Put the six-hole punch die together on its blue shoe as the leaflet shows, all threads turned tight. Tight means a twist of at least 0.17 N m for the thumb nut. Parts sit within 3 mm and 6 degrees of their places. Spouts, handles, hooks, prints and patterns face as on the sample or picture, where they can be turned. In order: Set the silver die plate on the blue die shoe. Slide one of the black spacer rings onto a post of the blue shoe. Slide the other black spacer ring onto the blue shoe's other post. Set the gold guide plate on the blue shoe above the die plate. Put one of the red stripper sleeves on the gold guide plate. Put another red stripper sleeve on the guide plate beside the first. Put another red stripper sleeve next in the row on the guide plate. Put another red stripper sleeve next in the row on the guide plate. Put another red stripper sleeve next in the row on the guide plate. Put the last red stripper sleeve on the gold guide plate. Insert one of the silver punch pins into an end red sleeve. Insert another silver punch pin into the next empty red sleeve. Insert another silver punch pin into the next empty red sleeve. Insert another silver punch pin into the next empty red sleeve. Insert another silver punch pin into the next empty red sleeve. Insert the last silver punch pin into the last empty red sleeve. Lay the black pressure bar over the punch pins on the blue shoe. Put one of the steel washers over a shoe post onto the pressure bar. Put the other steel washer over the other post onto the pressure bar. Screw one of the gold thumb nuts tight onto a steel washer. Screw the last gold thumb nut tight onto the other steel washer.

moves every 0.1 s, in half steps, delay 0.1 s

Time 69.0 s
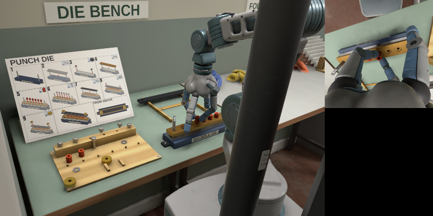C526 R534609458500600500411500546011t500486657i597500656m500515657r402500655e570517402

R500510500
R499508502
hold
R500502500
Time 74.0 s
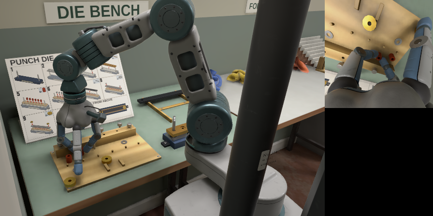C526 R442618419500600500403500478011t500485657i616500645m500515657r384500645e506520411

R539448516501510498500i493500505r507500505
R570456530501516498500i493500505r507500505
R598462540500522500500
R615464546500526500500t500507496i498500501r501500501
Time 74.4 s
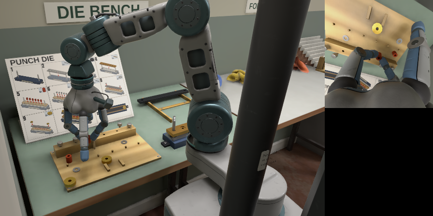C526 R450608423500600500401500484011t500485657i607500651m500515657r393500651e517517411

R624466550498530499500i502500498r497500498
R626468552499530497500
R626472552499530497500i498500501
R626474551499530497500i494500503
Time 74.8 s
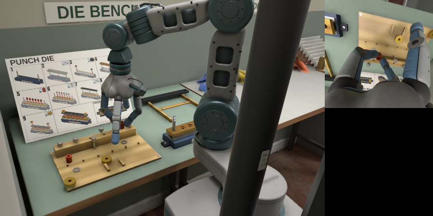C526 R475601433499600500400499504010t500486656i607500651m500515657r392500651e541515411

R628478551499530497500
R627480553501530498500
R627484553501530498500i495500502
R624486550499530497500e564508470
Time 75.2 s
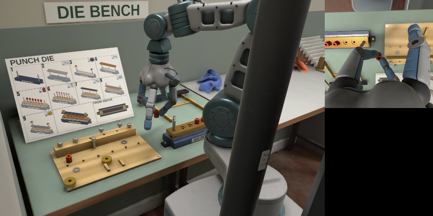C526 R501596443499600500403499526010t500486656i601500654m500515657r392500651e562517406

R609494544499526497500
R587506536501520498500
R551530523501512498500
R524550511501506498500
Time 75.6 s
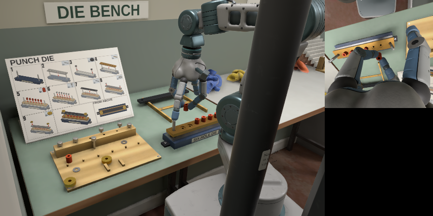C526 R524595452499600500410500543010t500486656i598500655m500515657r391500651e572518400

R507558505
R502554501
R500536500
R500518500
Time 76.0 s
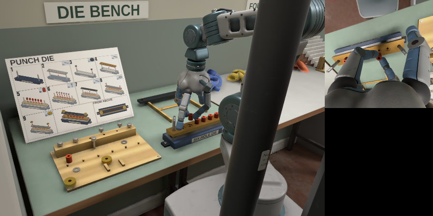C526 R527606454500600500411500546010t500486656i597500656m500515657r391500651e570517402

hold
hold
hold
R500506500
R500510500
